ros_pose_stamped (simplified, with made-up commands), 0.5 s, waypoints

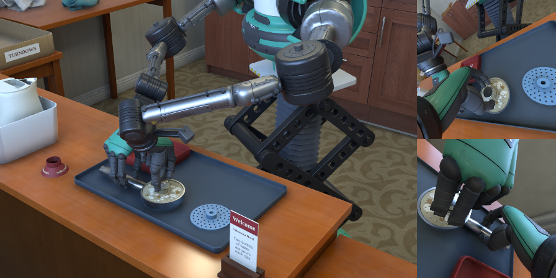R 523 161 25, 2 0 -100, 85 53 2, 19, tips 17 31 123, 25 65 124, 11 65 124, -10 42 56, -22 42 51. L 469 252 63, 1 -1 -100, 59 80 0, 40, tips 15 -20 124, 24 -74 126, 6 -75 125, -10 -41 63, -21 -39 58. Base. Camera 726 1193 680, -32 -82 -47, -93 37 -1
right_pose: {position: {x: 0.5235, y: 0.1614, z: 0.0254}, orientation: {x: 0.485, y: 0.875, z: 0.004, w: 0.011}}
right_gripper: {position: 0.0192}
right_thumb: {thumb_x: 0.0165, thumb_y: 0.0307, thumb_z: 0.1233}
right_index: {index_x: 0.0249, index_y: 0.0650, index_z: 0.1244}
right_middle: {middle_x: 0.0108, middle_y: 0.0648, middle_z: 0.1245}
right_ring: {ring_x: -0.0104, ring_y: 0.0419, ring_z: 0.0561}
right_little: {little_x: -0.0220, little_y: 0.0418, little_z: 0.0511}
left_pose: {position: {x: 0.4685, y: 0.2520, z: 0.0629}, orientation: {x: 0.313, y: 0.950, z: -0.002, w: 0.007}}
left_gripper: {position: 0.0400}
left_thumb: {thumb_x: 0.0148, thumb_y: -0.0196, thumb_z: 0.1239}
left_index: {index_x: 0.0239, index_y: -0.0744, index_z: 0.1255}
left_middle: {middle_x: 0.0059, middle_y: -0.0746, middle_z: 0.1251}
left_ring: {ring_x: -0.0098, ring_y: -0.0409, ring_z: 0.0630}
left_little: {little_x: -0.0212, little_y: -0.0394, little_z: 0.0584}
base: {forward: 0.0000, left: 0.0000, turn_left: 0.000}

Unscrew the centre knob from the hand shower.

right_pose: {position: {x: 0.5236, y: 0.1588, z: 0.0131}, orientation: {x: 0.485, y: 0.874, z: -0.001, w: 0.010}}
right_gripper: {position: 0.0044}
right_thumb: {thumb_x: 0.0217, thumb_y: 0.0745, thumb_z: 0.0992}
right_index: {index_x: 0.0210, index_y: 0.0433, index_z: 0.1162}
right_middle: {middle_x: 0.0046, middle_y: 0.0417, middle_z: 0.1134}
right_ring: {ring_x: -0.0106, ring_y: 0.0421, ring_z: 0.0560}
right_little: {little_x: -0.0215, little_y: 0.0418, little_z: 0.0509}
left_pose: {position: {x: 0.4698, y: 0.2511, z: 0.0621}, orientation: {x: 0.660, y: 0.751, z: 0.002, w: -0.001}}
left_gripper: {position: 0.0403}
left_thumb: {thumb_x: 0.0149, thumb_y: -0.0199, thumb_z: 0.1239}
left_index: {index_x: 0.0239, index_y: -0.0746, index_z: 0.1255}
left_middle: {middle_x: 0.0058, middle_y: -0.0747, middle_z: 0.1251}
left_ring: {ring_x: -0.0097, ring_y: -0.0399, ring_z: 0.0658}
left_little: {little_x: -0.0211, little_y: -0.0395, little_z: 0.0592}
base: {forward: -0.0001, left: 0.0000, turn_left: 0.000}
